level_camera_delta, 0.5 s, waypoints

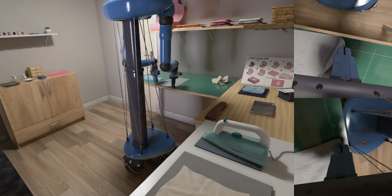R 248 552 1774, -9 99 -10, -64 -14 -75, 2. L 75 538 1927, 7 100 -6, -76 9 65, 1. Base. Camera 1380, -2 36 93, 100 6 0

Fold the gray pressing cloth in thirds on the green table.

R500500500500500500503 L494509504500500500499 B500500500
